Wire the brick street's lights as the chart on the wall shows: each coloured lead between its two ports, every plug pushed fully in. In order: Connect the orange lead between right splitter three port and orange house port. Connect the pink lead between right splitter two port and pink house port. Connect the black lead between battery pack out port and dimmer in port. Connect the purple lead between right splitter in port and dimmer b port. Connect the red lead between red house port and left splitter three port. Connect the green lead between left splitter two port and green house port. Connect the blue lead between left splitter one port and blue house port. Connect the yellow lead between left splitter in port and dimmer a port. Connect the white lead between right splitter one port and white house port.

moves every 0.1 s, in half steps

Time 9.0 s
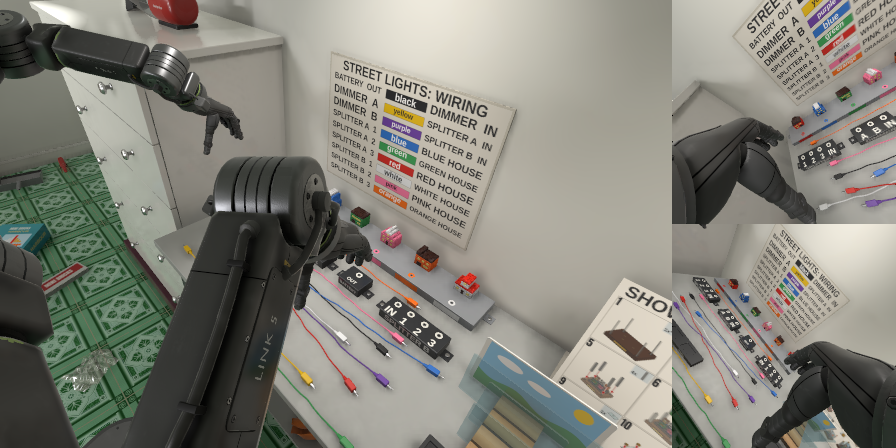C538 R498584332500600500553500585080t513490603i518589604m503590605r489590602l476588586e467573247 L437596445500600500447500415081t513510603i518411604m503410605r489410602l476412586e348546433

R496498500 L496498500
Lm500501500
Li498500500m500516499r500509501l500502501
Li497500500m500537488r500536496l502520506
R498498498 Li496500500m501547468r502554473l505545497
Li497500500m502536463r502545457l506552473
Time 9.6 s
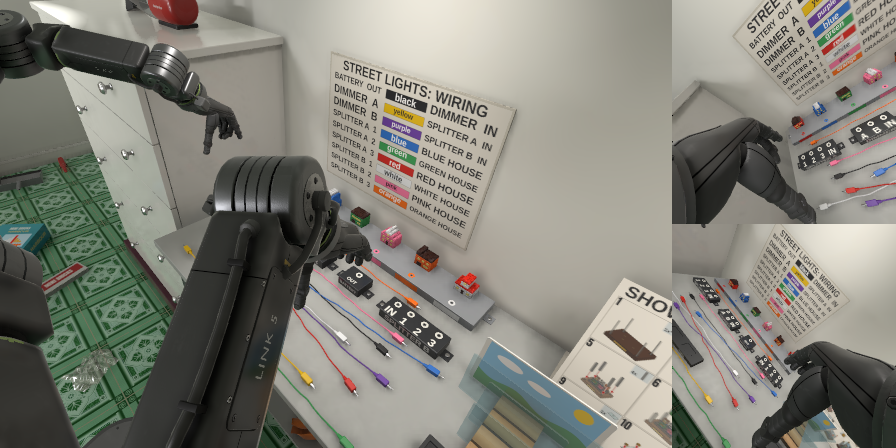C538 R498584332500600500553500585080t513490603i518589604m503590605r489590602l476588586e467573247 L437596445500600500447500415065t513510603i514411604m504455585r490457588l479445589e348546433

L498500498m501516473r502521461l504534460
Li499500500m501504488
Lm500502494l500500488
Lm500500496r500500498l501500497
Rm500499500 Lm500500497r500500498l501500498
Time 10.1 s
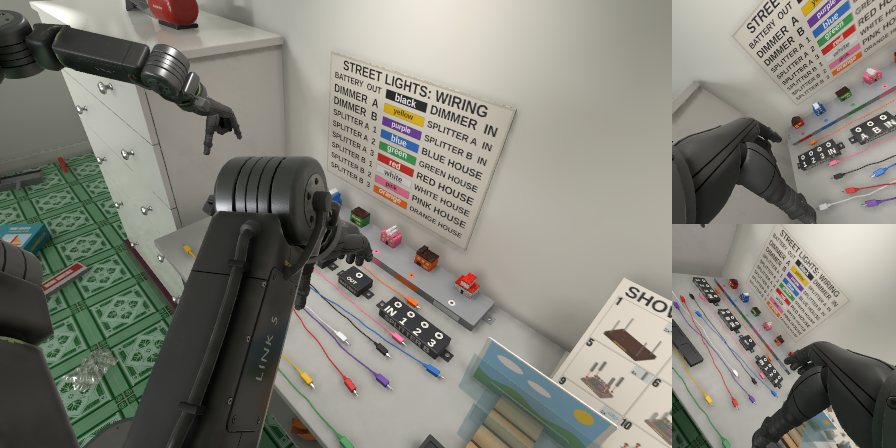C538 R498584332500600500553500585080t513490603i518589604m503590605r489590602l476588586e467573247 L437596445500600500447500415061t513511603i513411604m505463563r491467558l482468552e348546433

Ri498500500m500484499r500491501l500498501
Ri496500500m500463488r500464495l502480506
Ri496500500m501453468r502446473l505455497 Lr500499499
Ri497500500m502464463r502456456l506448473 Ll500499499
Rm502484473l504466460
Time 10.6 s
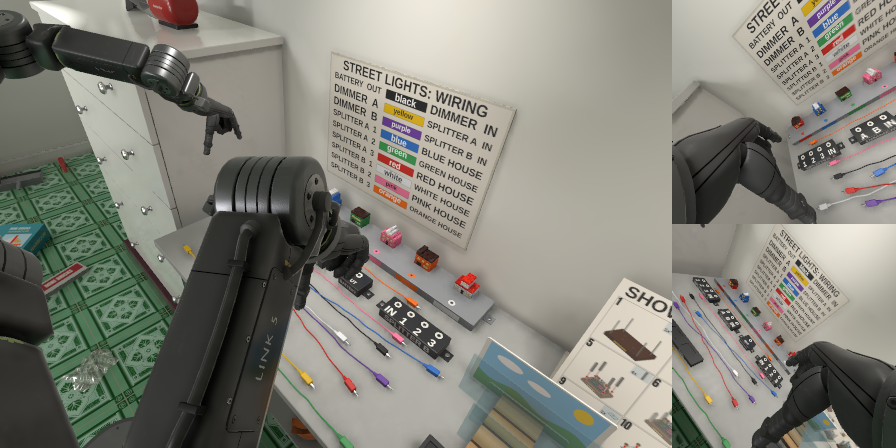C538 R498584332500600500553500585062t513490603i514589604m504541578r491537578l481543583e467573247 L437596445500600500447500415061t513511603i513411604m505463563r492466556l483468550e348546433

Rm501496488
Rm500498494l500500488
Rm500499496r500500498l501500497
R498500500m500500497r500500498l501500498
R502504498500502498500
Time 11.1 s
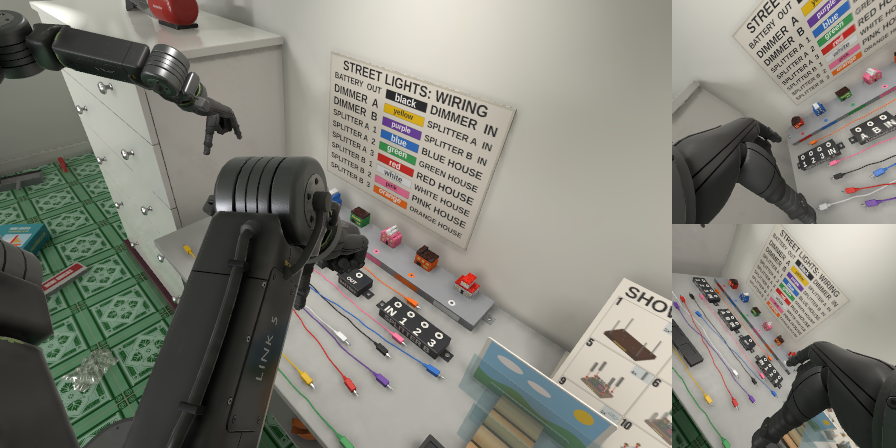C538 R498584332500600500553500585060t513489603i513589604m505536563r491533558l483532551e467573247 L437596445500600500447500415061t513511603i513411604m505463563r492466556l482467550e348546433

R510512498500504498500r500500498
R520524496500508496500e496518498
R528538493502510496500l500501499e494530502
R536554493502512494500e492544506
R542568495500514494500r500501499e490548502
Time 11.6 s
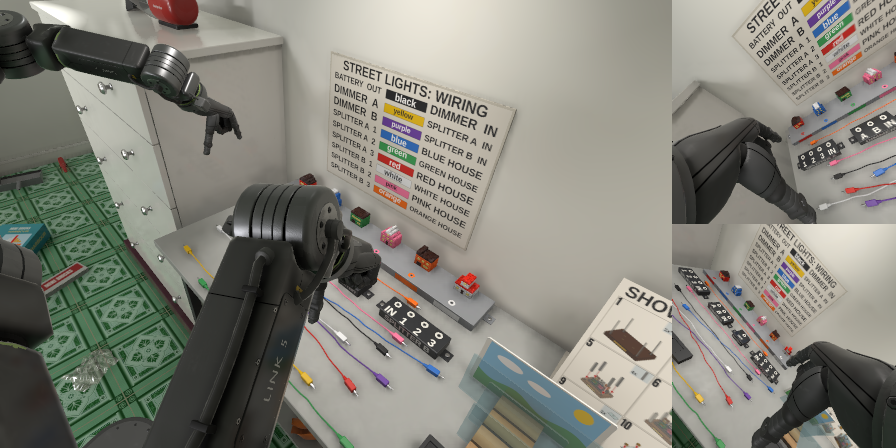C538 R503591331502600501558498581061t513489603i513589604m505537562r491533556l482533550e466577247 L437596445500600500447500415061t513511603i513411604m505463563r492466556l482467550e348546433

R546584497500514492500e488556508
R544600501498512490500e488564514
R538614511498510488500e486574518
R528626523496506488500e486582526
R517634540496502486500e487588536
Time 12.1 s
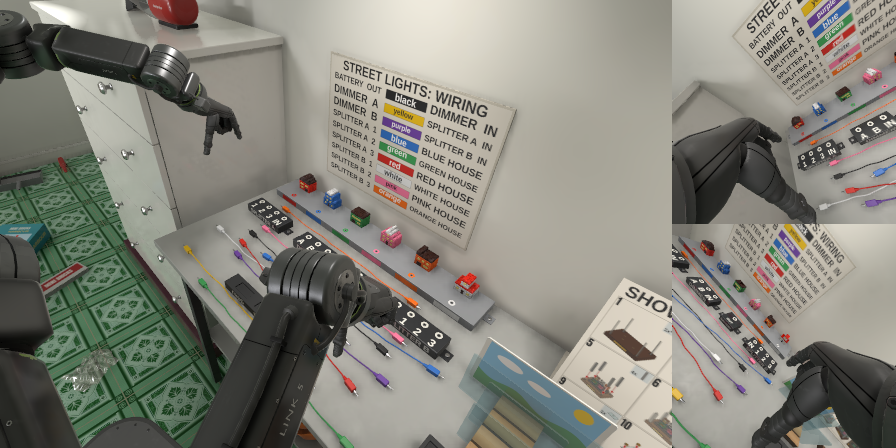C538 R512613333508600499564496577061t513489603i513589604m505537562r492534556l482533550e464589250 L437596445500600500447500415061t513511603i513411604m505463563r492466556l482467550e348546433

R503638558496496484500e487592548
R483638580496488480500e489594558
R466632603496480478500e489594568
R444622625498472476500e491592580
R427608643497464472500e492588590
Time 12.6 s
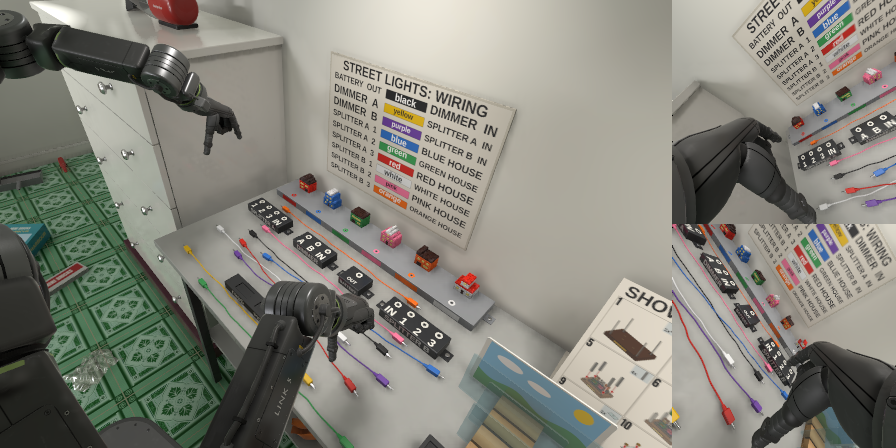C538 R510637348519598496557492582061t513489603i513589604m505537562r492534556l482533550e462607261 L437596445500600500447500415061t513511603i513411604m505463563r492466556l482467550e348546433

R409590660499458470500e492582600
R393570670499454466500e492576612
R381548676499452464500e490570624
R373526678497452462500e488564636
R369502678495452460500e487552644
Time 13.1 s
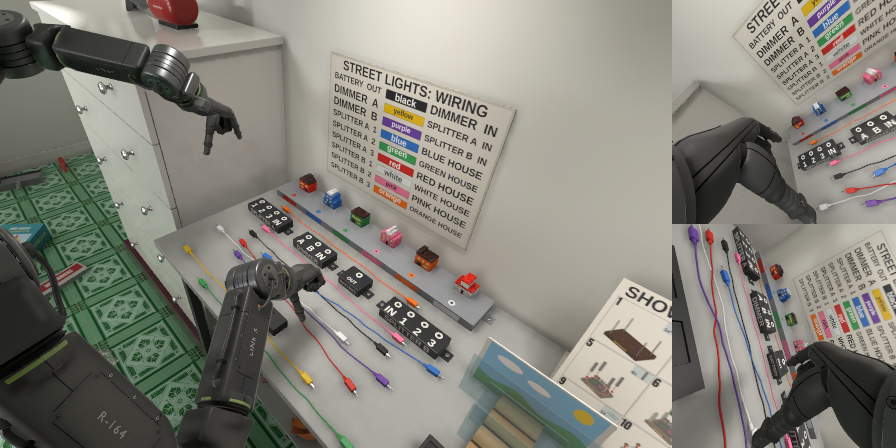C538 R488651384543590503525485596061t513489603i513589604m505537562r492534556l482533550e460623283 L437596445500600500447500415061t513511603i513411604m505463563r492466556l482467550e348546433

R369480670497454456500e487538646
R373462656499458456500e489524638
R380452636501462456500e490512624
R394448612503466460500e492502608
R412450588503472464500e494496588
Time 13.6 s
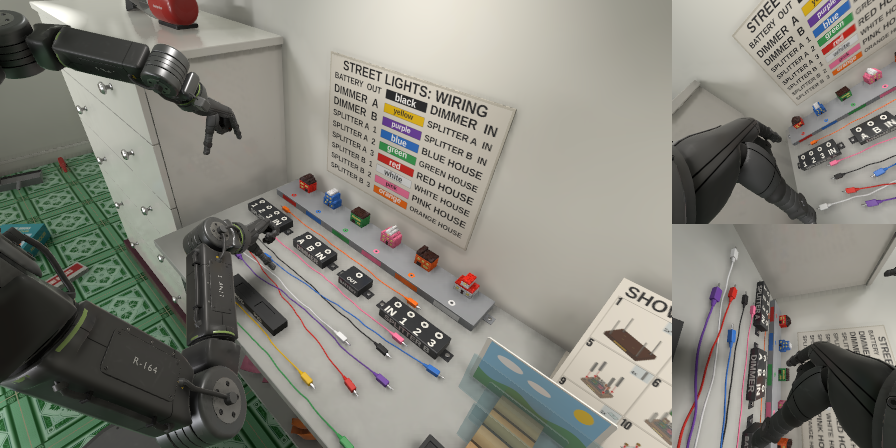C538 R466644413564575516495483598061t513489603i513589604m505537562r492534556l482533550e457628309 L437596445500600500447500415061t513511603i513411604m505463563r492466556l482467550e348546433

R433456563503478472500e495494566
R455470541504486482500e497494544
R474482522502492490500 L498498498
hold
hold
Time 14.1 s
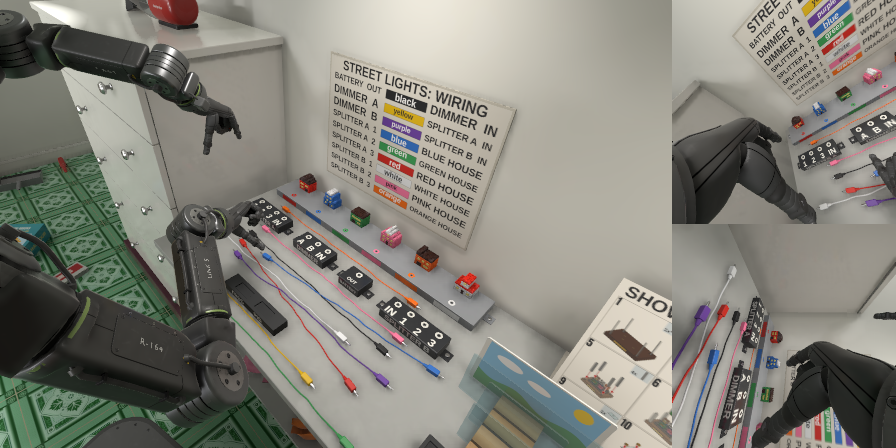C538 R459639420571567523485483597061t513489603i513589604m505537562r492534556l482533550e457627318 L437596445500600500447500415061t513511603i513411604m505463563r492466556l482467550e348546433

hold
hold
hold
hold
R498498496
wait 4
B505496493
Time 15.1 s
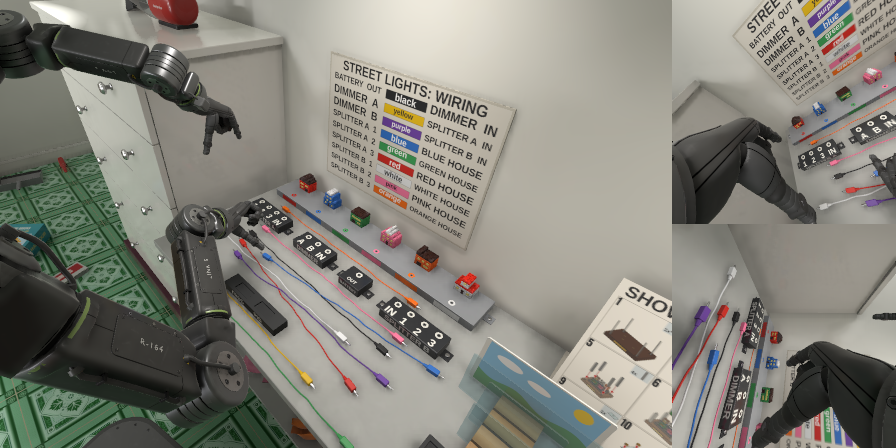C538 R459639420571567523485483597061t513489603i513589604m505537562r492534556l482533550e457627318 L437596445500600500447500415061t513511603i513411604m505463563r492466556l482467550e348546433

B515488480
B526479464
R512504500 B534471451
B541464441
B545460436
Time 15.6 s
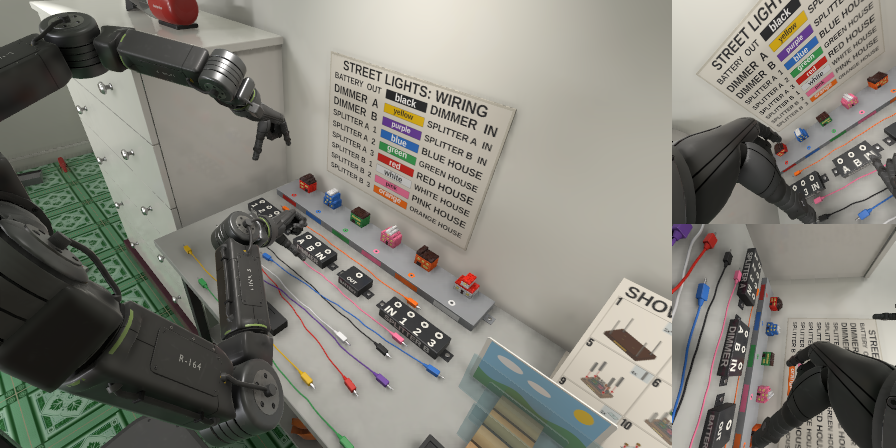C538 R490639411573567513499483599061t513489603i513589604m505537562r492534556l482533550e474627310 L472597439500600500435500424061t513511603i513411604m505463563r492466556l482467550e383546439

B546459434
B544461436
B540466443
B532473453
B523481467
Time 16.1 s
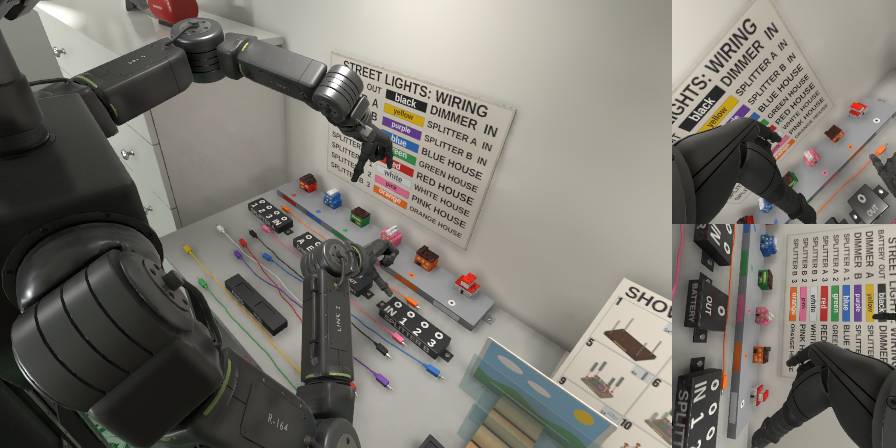C538 R533639389574567498519483597061t513489603i513589604m505537562r492534556l482533550e497627293 L521597421499600500421500439061t513511603i513411604m505463563r492466556l482467550e436546439

B512490483
hold
hold
hold
hold
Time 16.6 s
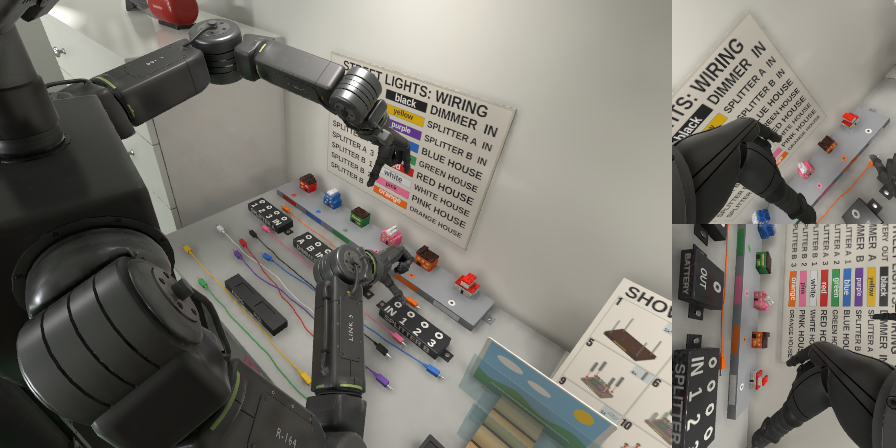C538 R540638384574567494523482596061t513489603i513589604m505537562r492534556l482533550e500627290 L529596416500600500418500442061t513511603i513411604m505463563r492466556l482467550e444546438

hold
hold
hold
hold
hold
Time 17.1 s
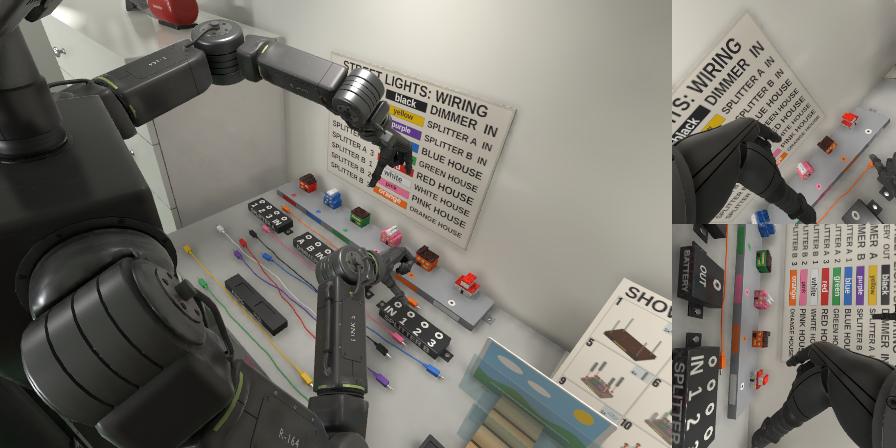C538 R541639383574567494523483596061t513489603i513589604m505537562r492534556l482533550e500627290 L530596416500600500418500442061t513511603i513411604m505463563r492466556l482467550e444546438

hold
hold
hold
hold
hold
L500502490494500498500
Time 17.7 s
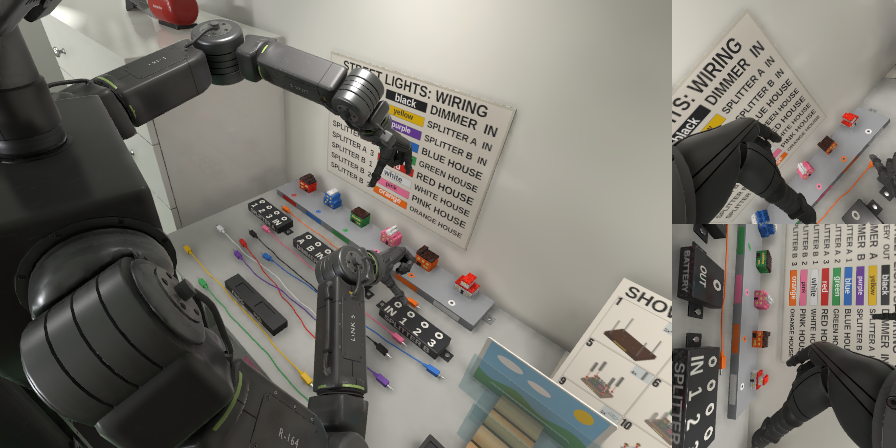C538 R541639384574567494523483596061t513489603i513589604m505537562r492534556l482533550e500627290 L530596416500600500418500442061t513511603i513411604m505463563r492466556l482467550e444546438

L501512472482500496500
L507524444464498493500
L508534414442496489500
L512536384416492486500
L511526360392486484500
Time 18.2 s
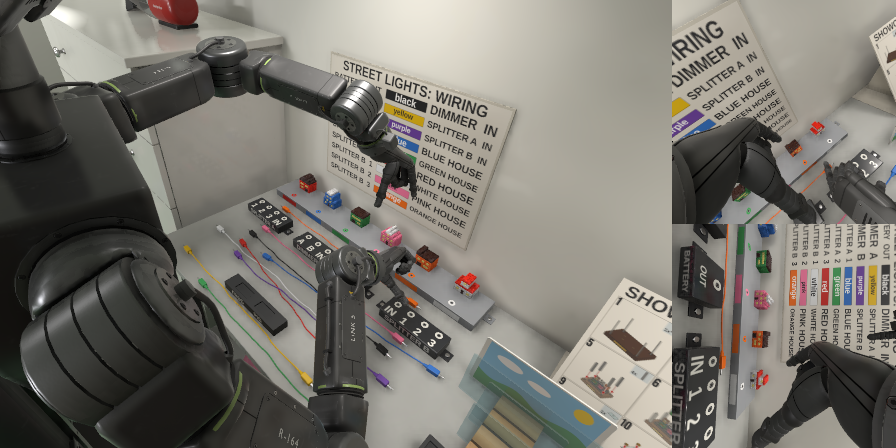C538 R541639384574567494523483596061t513489603i513589604m505537562r492534556l482533550e500627290 L533602400506594467419485443061t513511603i513411604m505463563r492466556l482467550e444553439

L509506346368478484500
L507478350346470487500
L504440368326460491500e468652505
L500398400306456500500
L497354450286454506500
